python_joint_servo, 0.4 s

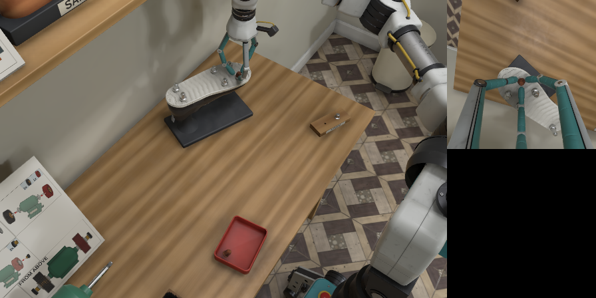R joints 100 41 -83 74 -89 100 129, 632 -215 185, 0 0 -100, 10 99 0, 20, tips 0 -16 200, 14 8 199, -14 8 200. Torso joints 296. Base. Camera 113 537 1071, 35 -47 -81, -78 -63 3
arm.servo_j([1.738, 0.717, -1.457, 1.294, -1.560, 1.751, 2.254])
arm.gripper.move(0.020)
arm.move_thumb(0.000, -0.016, 0.200)
arm.move_index(0.014, 0.008, 0.199)
arm.move_middle(-0.014, 0.008, 0.200)
torso.move(0.296)
base.move(0.000, 0.000, 0.000)

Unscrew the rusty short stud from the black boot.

arm.servo_j([1.740, 0.716, -1.458, 1.292, -1.558, 1.753, 2.656])
arm.move_middle(-0.014, 0.008, 0.199)
